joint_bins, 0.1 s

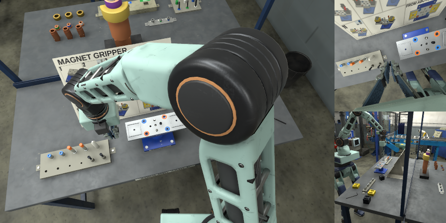R joints -21 28 32 110 -20 47 50, 342 336 156, 1 1 -100, 24 -97 -1, 8. Torso joints 430. Base. Camera 87 145 824, 46 1 -89, 1 -100 0

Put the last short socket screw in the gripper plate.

141 123 128 133 131 127 114 0 128 128 128 128
